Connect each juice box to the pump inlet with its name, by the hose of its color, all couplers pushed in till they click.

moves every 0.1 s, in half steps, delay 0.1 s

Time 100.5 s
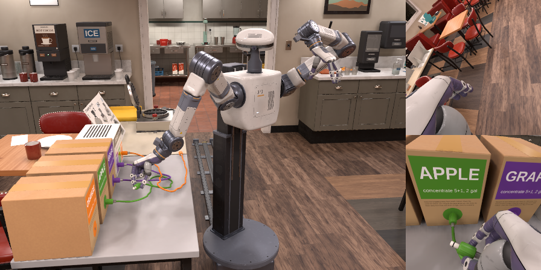C519 R436663556482586453407500536007t516531624i516562625m506545563r490543556l478542551e504550567 L630569617500600500437500577096t515512623i521394624m504394625r487393622l472396602e675540689

R478500613500538500500t501513496i502488496e473500507
R478500613500538500500t500508498i502491497e471504508
R478502613502538500500e467506509
R478502613502538500500t498508498e465508509
R478500613500538500500i501491498
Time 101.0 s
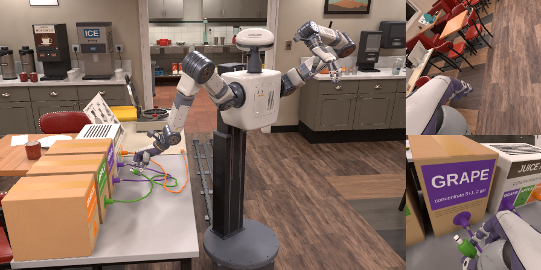C519 R430663585467587462424500565007t517531624i516562625m506545563r490543556l478542551e497550569 L629569617500600500437500577096t515512623i521394624m504394625r487393622l472396602e675540689

R478500613500538500500
R477500611500536500500
R478500613502538500500
R478500613502538500500t499510498i501490497
R477500611500538500500t499509498i501491497
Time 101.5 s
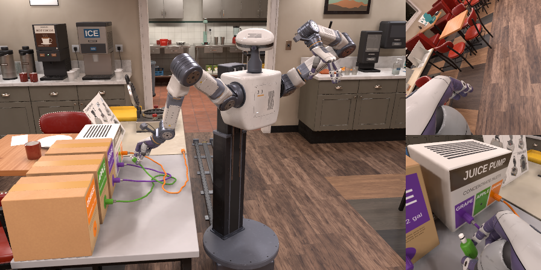C519 R424663615457587475450501587008t517531624i516562626m506545563r490543556l478542551e486553573 L629569617500600500437500577096t515512623i521394624m504394625r487393622l472396602e675540689

R477506609500538502500t499511497i502489496
R477518609502538502500t499509497i502490497
R473534599502536500500t499512496i502488496
R468548586500534500500t499509497i501490497
R461548561500526500500t499511496i502488496
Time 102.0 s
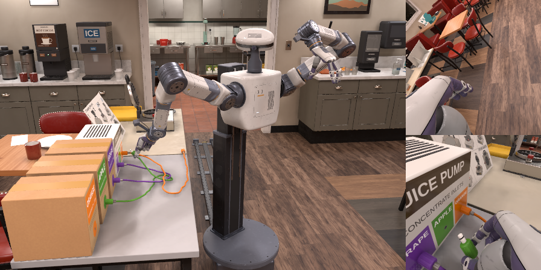C519 R418668642451587490481500598007t517532624i515562625m506545563r490543556l478542551e472561578 L630569617500600500437500577096t515512623i521394624m504394625r487393622l472396602e675540689

R453538532502514500500t499513496i502486495
R459520510t500515495i503484494
R478508502t500517495i503483494
Rt500519494i503481493
hold
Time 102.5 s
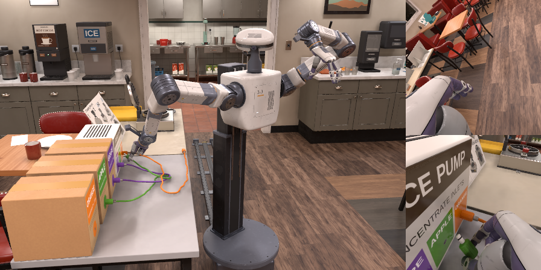C519 R409674648451587495490500600007t517532624i516561625m506545563r490543556l478542551e464573580 L629569617500600500437500577096t515512623i521394624m504394625r487393622l472396602e675540689

R500498500
hold
hold
hold
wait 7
R494500499500494500500
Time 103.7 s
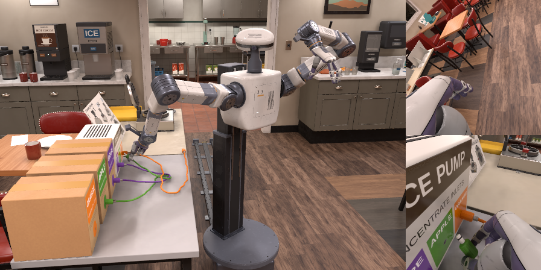C519 R409674648450587495490500599006t516532624i515561625m506545563r490543556l478542551e464573580 L629569617500600500437500577096t515512623i521394624m504394625r487393622l472396602e675540689

R489500498500488500500
R487500496500484500500
R489500496498484502500
R493500497
R498500500500496500500
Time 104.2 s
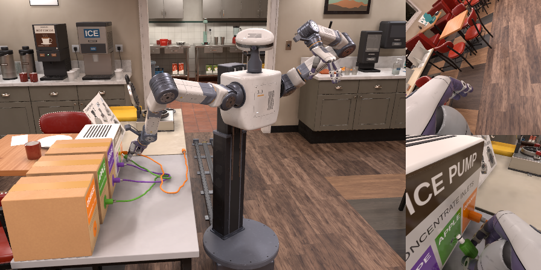C519 R407674647451586489479500598006t516532624i515561625m506545563r490543556l478542551e463572582 L629569617500600500437500577096t515512623i521394624m504394625r487393622l472396602e675540689

hold
hold
hold
hold
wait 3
R496500499
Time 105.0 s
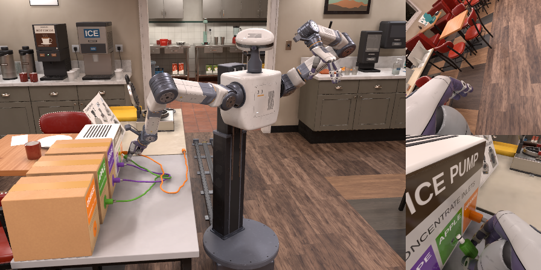C519 R407674647451587489479500598006t516532624i515561625m506545563r490543556l478542551e462572582 L629569617500600500437500577096t515512623i521394624m504394625r487393622l472396602e675540689

R489500498
R487500498
R487500498
R492500500
hold
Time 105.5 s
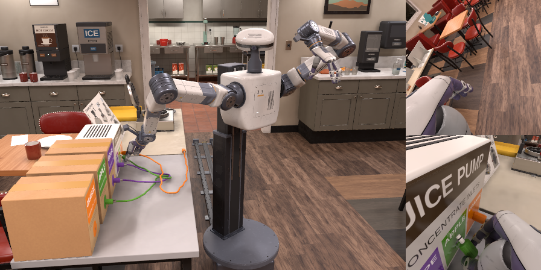C519 R404674647451587489479500598006t516532624i515561625m506545563r490543556l478542551e462573582 L629569617500600500437500577096t515512623i521394624m504394625r487393622l472396602e675540689

hold
hold
hold
hold
R511500502
R521500502
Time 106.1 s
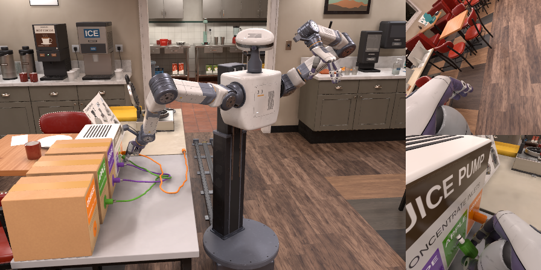C519 R404674647451587489479500598006t516532624i515561625m506545563r490543556l478542551e462573582 L629569617500600500437500577096t515512623i521394624m504394625r487393622l472396602e675540689

R519498502
Rt498513496i502486495
Rt498507498i502491498
Rt498510498i502489497
Rt499512497i502487496
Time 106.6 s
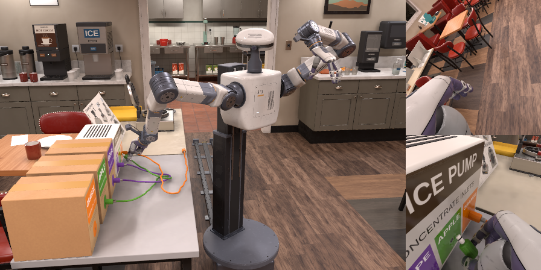C519 R407674647451586489479500598007t516531624i515561625m506545563r490543556l478542551e462572582 L630569617500600500437500577096t515512623i521394624m504394625r487393622l472396602e675540689

R500502500t499515496i502485495
Rt500517495i503483494
Rt500518494i503481493
R498502500t500519493
R494508499i503480492
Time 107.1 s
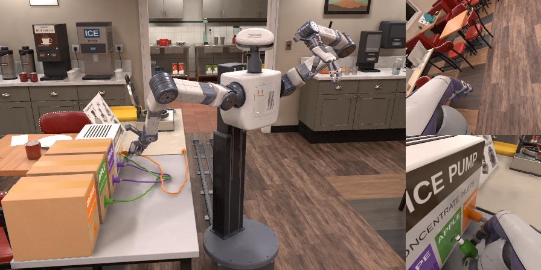C519 R407674647451587489479500598007t515532624i516561625m506545563r490543556l478542551e462572582 L629569617500600500437500577096t515512623i521394624m504394625r487393622l472396602e675540689

R489512498
R485508497
R485502499
R490500500
hold
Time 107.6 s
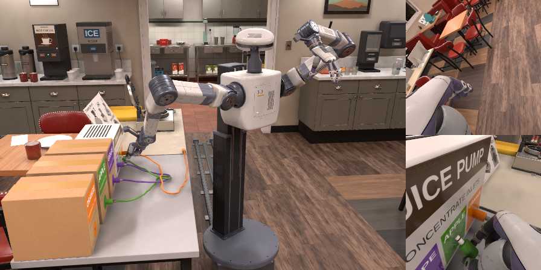C519 R405676647451587489479500598006t515532624i515561625m506545563r490543556l478542551e462574582 L629569617500600500437500577096t515512623i521394624m504394625r487393622l472396602e675540689

hold
hold
hold
R519500502500504500500
R540502504500512500500
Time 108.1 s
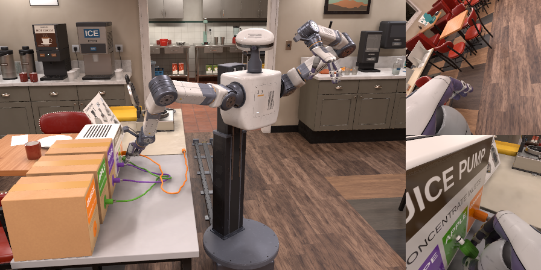C519 R404676647451587489479500598006t515532624i515561625m506545563r490543556l478542551e462574582 L629569617500600500437500577096t515512623i521394624m504394625r487393622l472396602e675540689

R554506505500516500500t502519494
R552512504500516500500t501513496i502487495
R533520502500510500500t501508498i502492498
R510528500t500508498i501492498
R498532500
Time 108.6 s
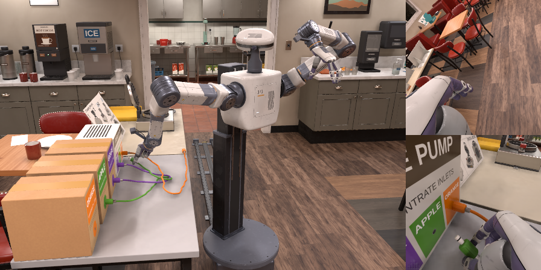C519 R415679648450586495490500599007t516532624i516561625m506545563r490543556l478542551e464575579 L630569617500600500437500577096t515512623i521394624m504394625r487393622l472396602e675540689

R496530501t500506498
R496516501i501497499
R498506500
R500500498500502500500
hold
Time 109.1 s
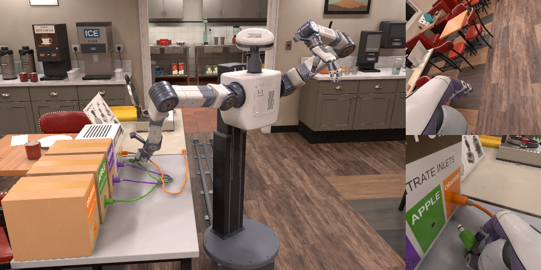C519 R414684648450587495490500599000t516540622i517554623m506545563r490543556l478542551e462580580 L629569617500600500437500577096t515512623i521394624m504394625r487393622l472396602e675540689

hold
hold
Rt499500501i499500500m500500501r500500501l500499501
Rt499492501i499507501m500501503r500498503l501498504
Rt499485502i498515502m500497507r500498506l501498506
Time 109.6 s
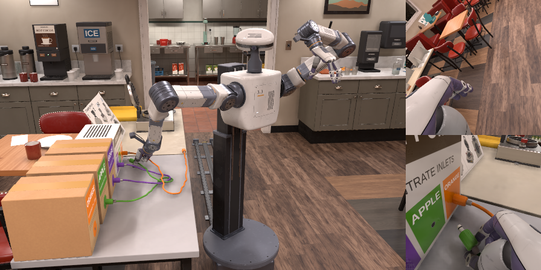C519 R414684648450587495491500600000t516539622i517555623m506545563r490543556l478542551e463580579 L629569617500600500437500577096t515512623i521394624m504394625r487393622l472396602e675540689

Rt499483502i499516502m500497508r500498509
Rt499487501m500499508l500499503
Rl500500502
Rt500498500m500500502l500500502
Rm500500501
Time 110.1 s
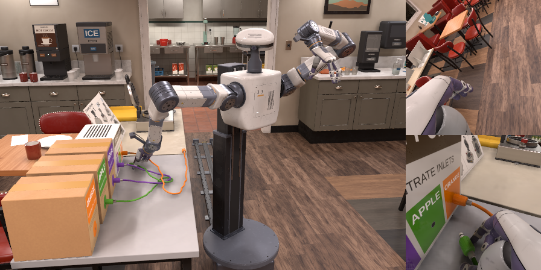C519 R414684648450587495491500600022t515521624i515572626m507544573r490540565l478540557e463580579 L629569617500600500437500577096t515512623i521394624m504394625r487393622l472396602e675540689

hold
Rl501500501
hold
hold
Rl500499501
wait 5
R498500500498506498500
R498500498496516499500
R498498498493526497500
R498498498491532498500
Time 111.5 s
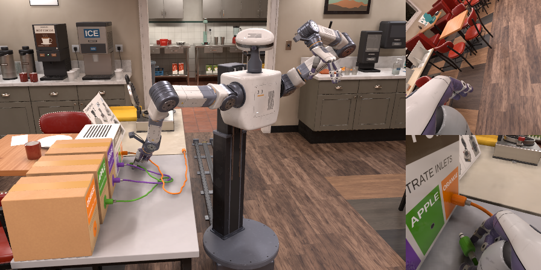C519 R414684648450587497498502600022t515521624i515572626m507543574r490540566l478539560e464580578 L629569617500600500437500577096t515512623i521394624m504394625r487393622l472396602e675540689

R498498498489534498500
R498498498487534498500
R498498498487534498500
R498498498489534498500
R498498498490534500500
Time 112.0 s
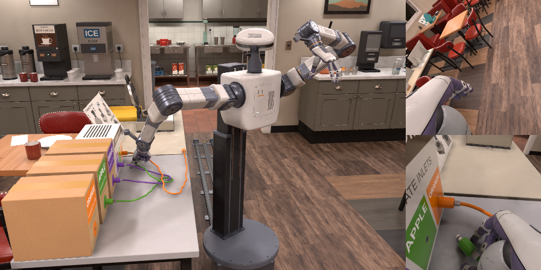C519 R413683648451587502525511596022t515521624i515572626m507543574r490540566l478539560e467583575 L629569617500600500437500577096t515512623i521394624m504394625r487393622l472396602e675540689

R498498498490534500500e496502503
R498498498490534500500
R498496500490532502500
R498496500493528504500
R498498498492520502500
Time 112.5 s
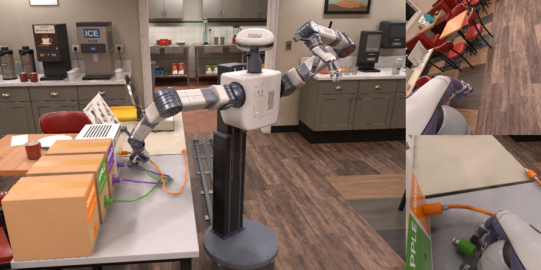C519 R413682648453588509552519583022t515521624i515572626m507543574r490540566l478539560e467585575 L629569617500600500437500577096t515512623i521394624m504394625r487393622l472396602e675540689

R498500498496512501500
hold
hold
hold
R501502504t500505500i500494500
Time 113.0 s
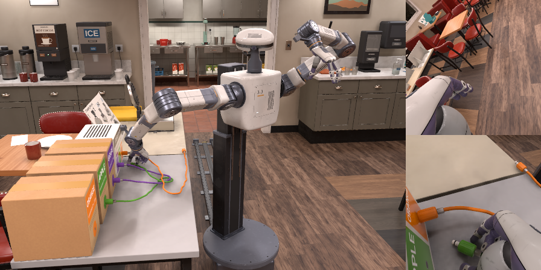C519 R413682648453587511560522577022t515521624i515572626m507543574r490540566l478539560e466585575 L629569617500600500437500577096t515512623i521394624m504394625r487393622l472396602e675540689

R502504508
R502504508t500505500i500494500
Rt500504500i500494500
Rt500504500i500494500
Rt500504500i500494500
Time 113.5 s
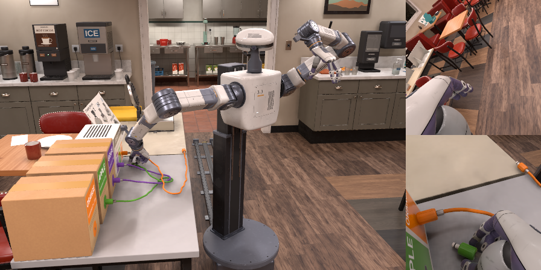C519 R413683649453587511560522577011t515528624i516563626m507543574r490540566l478539560e465586576 L629569617500600500437500577096t515512623i521394624m504394625r487393622l472396602e675540689

Rt500504500i501493500
R500498500500498500500t500504499i501494498
R502488500502492500500t501511496i502487495m500500498r500500498l501501498
R504478501504484499500t502519493i503482492m500500497r500500497
R504472501508476498500t502521493i503482492l501500497
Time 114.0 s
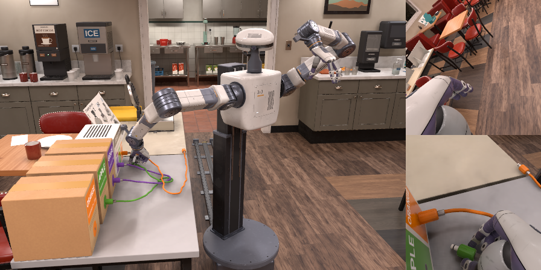C519 R413681649453587510557522579008t515528624i516559625m507543573r490540565l479539559e466585575 L629569617500600500437500577096t515512623i521394624m504394625r487393622l472396602e675540689

R504474501509468496500i503482493m500500497r500500497l501500497
R500482502512464498500m500500497r500500497
R498490502512464500500m500500497l500500498
R498492500512464500500m500500497r500500497l500500498
R498492500512464500500
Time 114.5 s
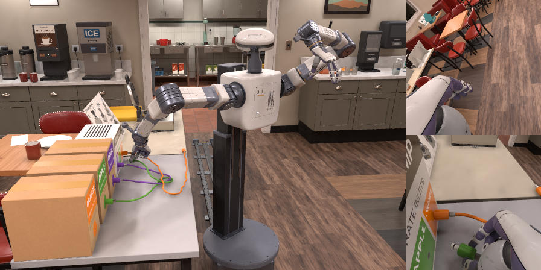C519 R413677649452588504532513594007t515530624i516560625m507544569r490540561l479539555e469580573 L629569617500600500437500577096t515512623i521394624m504394625r487393622l472396602e675540689

R496492501511464502500m500500497r500501497l500501498
R496492503511464502500
R499492504513466502500m500500497r500501498l500501498e475460540
R496494503511466504500e481476528
R487498496507474503500
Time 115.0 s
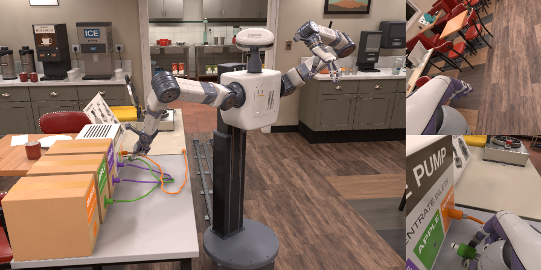C519 R412674649451587498501503600007t516530624i516560625m507544565r490541557l478541552e465571580 L629569617500600500437500577096t515512623i521394624m504394625r487393622l472396602e675540689

R481502496504484501500m500501498r500501499l500501499
R483502497502492502500
hold
Rr500502499
hold
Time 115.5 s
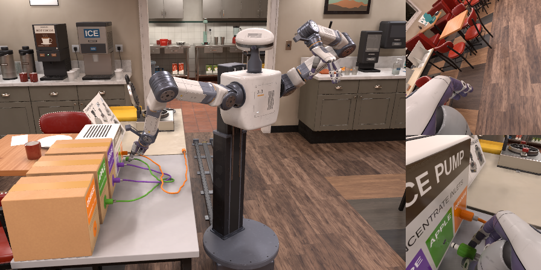C519 R409675649450586495490500600008t516530624i516560625m507545563r490542556l478542551e463570583 L629569617500600500437500577096t515512623i521394624m504394625r487393622l472396602e675540689

hold
hold
hold
hold
hold
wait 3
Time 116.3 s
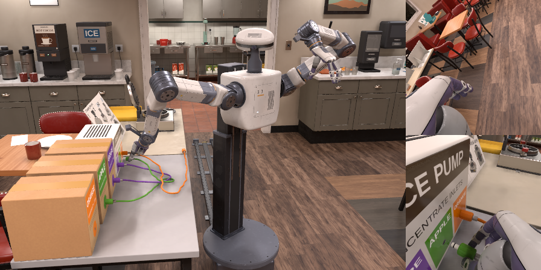C519 R409674649450586495490500600008t516530624i516560625m507545563r490543556l478542551e463570583 L629569617500600500437500577096t515512623i521394624m504394625r487393622l472396602e675540689

hold
hold
hold
Rt500520494
hold
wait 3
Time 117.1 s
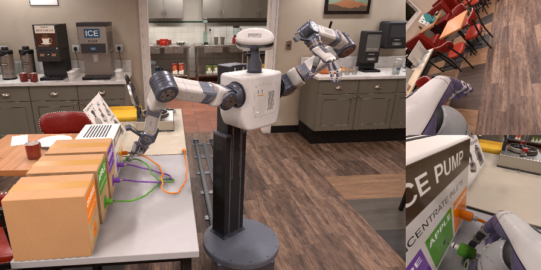C519 R409674649450586495490500600008t516530624i516560625m507545563r490543556l478542551e463570583 L629569617500600500437500577096t515512623i521394624m504394625r487393622l472396602e675540689

hold
hold
hold
hold
hold
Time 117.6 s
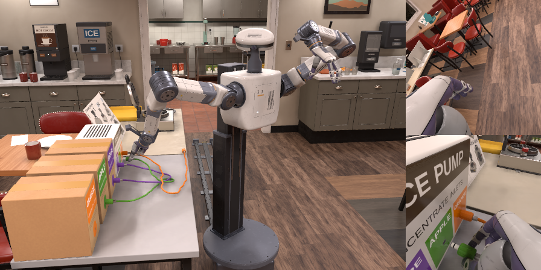C519 R409675649450586495490500600008t515530624i516560625m507545563r490543556l478542551e463570583 L629569617500600500437500577096t515512623i521394624m504394625r487393622l472396602e675540689

hold
hold
hold
hold
hold
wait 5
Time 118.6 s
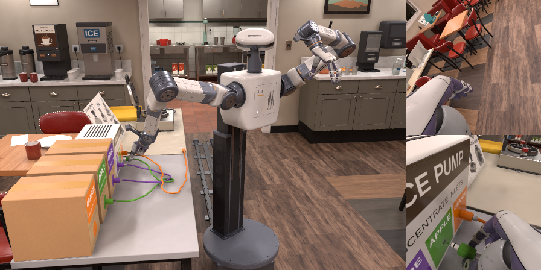C519 R409675649450586495490500600008t515530624i516560625m507545563r490543556l478542551e463570583 L629569617500600500437500577096t515512623i521394624m504394625r487393622l472396602e675540689

hold
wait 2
R498498500500496502500
R496498503501490504500
R495498503499486506500
R493498504497484507500e483494526
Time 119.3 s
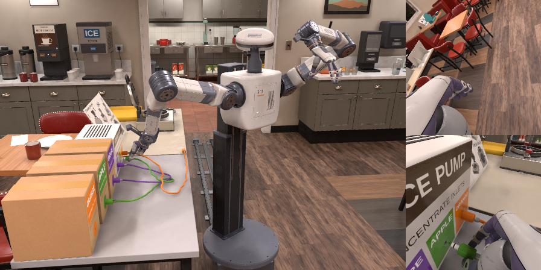C519 R409674649449585493486500599008t515530624i516560625m507545563r490543556l478542551e462570583 L629569617500600500437500577096t515512623i521394624m504394625r487393622l472396602e675540689

R488498502497488505500
R488498500498492502500
R485498499500496502500
R487500496
R490500500
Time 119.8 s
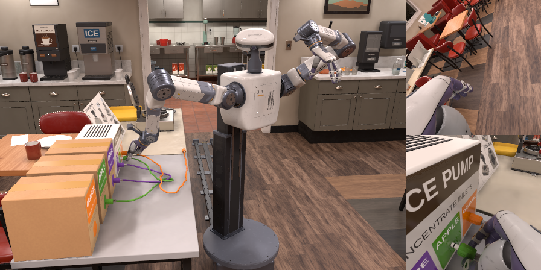C519 R406674649447584488478500598008t515530624i516560625m507545563r490543556l478542551e459570587 L629569617500600500437500577096t515512623i521394624m504394625r487393622l472396602e675540689

R496500501
hold
hold
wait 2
Rt502530488i505471487m500500501r499500501
Rt504539481i508463479
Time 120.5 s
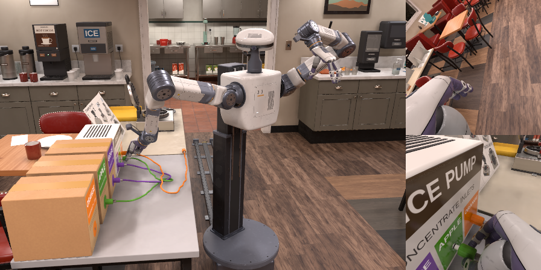C519 R405674649447584488478500598008t515530624i516560625m507545563r490543556l478542551e459570587 L629569617500600500437500577096t515512623i521394624m504394625r487393622l472396602e675540689

Ri508462478
R498500498t504540480i507461477r500500499
R494500499t504539480i508461477m500500499
R491498498
R489498494
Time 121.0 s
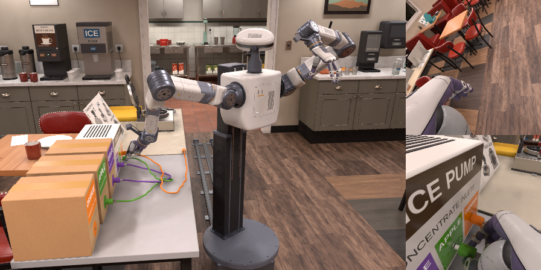C519 R405674649447584488479500598006t515531624i516560625m507545563r490543556l478542551e459570587 L630569617500600500437500577096t515512623i521394624m504394625r487393622l472396602e675540689

R486498493
R484500491
R484502489
R485502489
R485500487500500502500t506537482
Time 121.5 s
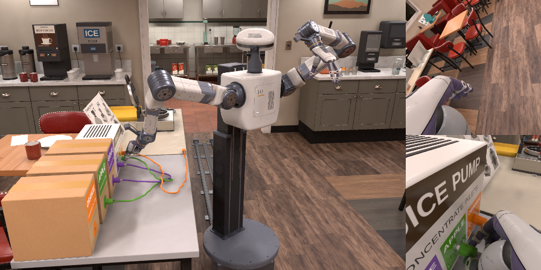C519 R403674648447584489479500598006t514533623i515561626m507545562r490543556l478542551e459571586 L630569617500600500437500577096t515512623i521394624m504394625r487393622l472396602e675540689

R480500484
R476502480498500502500
R469502480498500502500
R467500480
R465500480500498502500
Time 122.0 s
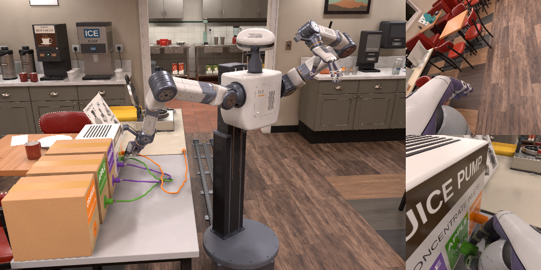C519 R402674647447584490482500598004t513536623i515565626m507545562r490543556l478542551e461571585 L630569617500600500437500577096t515512623i521394624m504394625r487393622l472396602e675540689

R470500484
R468500484
R466500484
Ri510452475
hold
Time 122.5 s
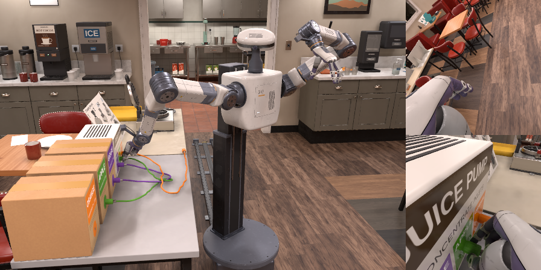C519 R401674646447585491483500599003t510539622i514568626m507545562r490543556l478542551e461572584 L631569617499600500437500577096t515512623i521394624m504394625r487393622l472396602e675540689

hold
R491500494
R506500501
R508500500
hold
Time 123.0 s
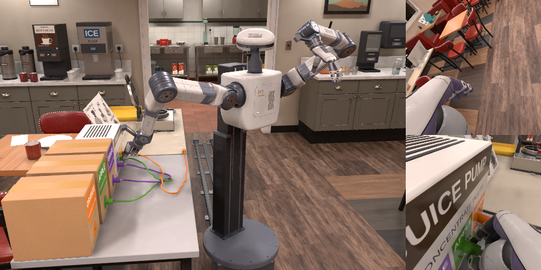C519 R401674646446584490482500598003t512539622i514568626m507545562r490543556l478542551e461572584 L630569617500600500437500577096t515512623i521394624m504394625r487393622l472396602e675540689

R504498499
hold
Rt506531483
R502498502t502517493i504474492
R501498504t500501500i500500501
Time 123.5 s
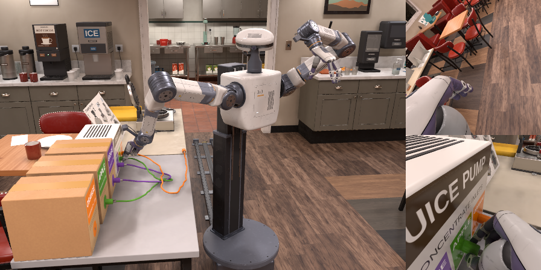C519 R401674646446583490481500598003t513538622i515568626m507545562r490543556l478542551e461571584 L629569617500600500437500577096t515512623i521394624m504394625r487393622l472396602e675540689

R499498506t500498500i500503500
R500500508t500497500i500505500
R506490509t501489500i500509498m500500502r500499502l500499501
R516472509500502500500t502487501i500505499m500499507r500497503l501497503
R531456512500510500500t503486501i500501499m499499509r500499505l501498505e518454500
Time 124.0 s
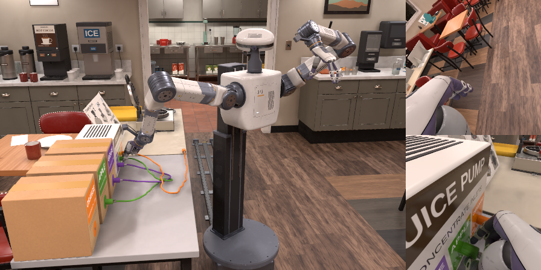C519 R402673647446584490481500598012t512531623i514572626m507545563r490543556l478541551e460571585 L629569617500600500437500577096t515512623i521394624m504394625r487393622l472396602e675540689

R549454519500520500500t502494501m499499507r500499503e527456491
R558464527500530498500i500498500m499500505r500501505e531474480
R559476531500536498500t500502500m500500502r500499505l500501503e531496469
R558486533500538498500m500500502r500499505e529512462
R558492535500540498500i500498500m500500502l500500502e527526460
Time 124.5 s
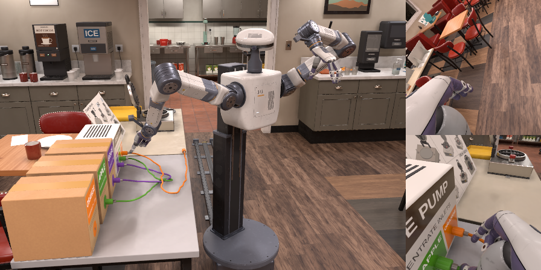C519 R415663654446584502504500600023t515521624i515574626m506543572r490541564l478540557e468564580 L630569617500600500437500577096t515512623i521394624m504394625r487393622l472396602e675540689

R558496537500540498500l500500501
R560500535500540498500
R558500535500538498500l501500501
R558500537500538498500
R558500537500538498500e507542482
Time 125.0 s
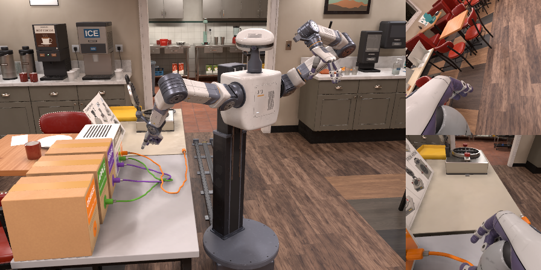C519 R429662663450585518535500594022t515521624i515573626m506543574r490540566l478540559e472571573 L630569617500600500437500577096t515512623i521394624m504394625r487393622l472396602e675540689

R558500537500540498500l500499501e500538490
R558500535500540498500e490522502
R558500535499538496500
R558500537500538498500
R557500538500540498500
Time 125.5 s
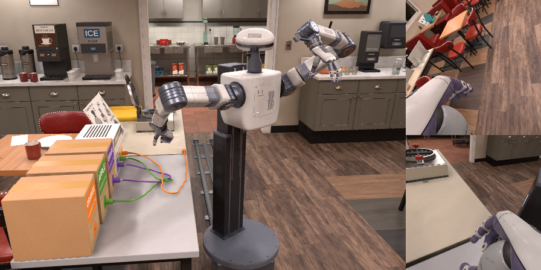C519 R444662673460585534565500576021t515521624i515572626m506543574r490540566l478539560e471578571 L629569617500600500437500577096t515512623i521394624m504394625r487393622l472396602e675540689

R557502538498540498500
R557504538498538498500
R556510536498538498500
R554516536500540498500
R552522534500540500500
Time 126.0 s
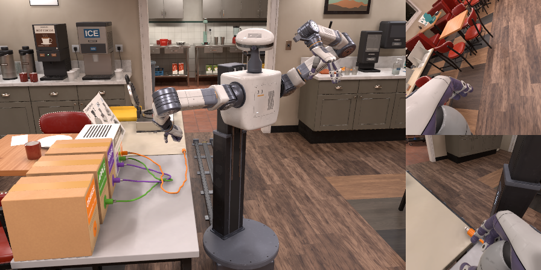C519 R461663684476586545589500546021t515521624i515572626m506543574r490540566l478539560e463587578 L629569617500600500437500577096t515512623i521394624m504394625r487393622l472396602e675540689

R550528535498538500500
R542538528498532498500
R528550519498520498500
R514544507500510500500
R505524503
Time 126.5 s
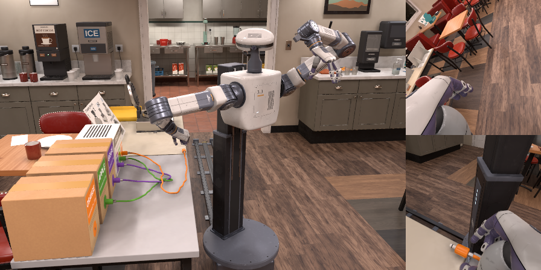C519 R472672691489587549598500522021t515521624i515572626m506543574r490540566l478539560e456596586 L629569617500600500437500577096t515512623i521394624m504394625r487393622l472396602e675540689

hold
hold
hold
R506506511500506500500
R510514520500510500500
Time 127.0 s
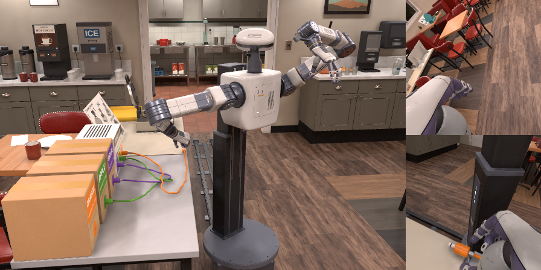C519 R473675692490587549598500519021t515521624i515572626m506543574r490540566l478539560e454599588 L630569617500600500437500577096t515512623i521394624m504394625r487393622l472396602e675540689

R510524520498510500500
R505530513498506500500
R503530505
R502528500
R502518500
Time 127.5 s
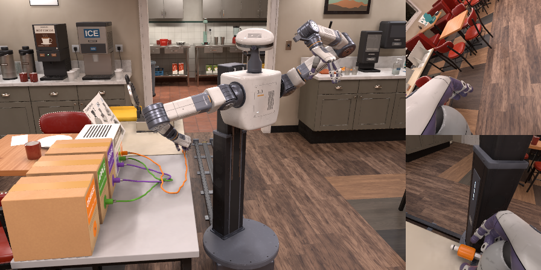C519 R474681695493587549599500514021t515521624i515572626m506543574r490540566l478539560e452604593 L629569617500600500437500577096t515512623i521394624m504394625r487393622l472396602e675540689

hold
hold
hold
R498502500t500504501i500494500
hold
R500504502t500504500i500493500
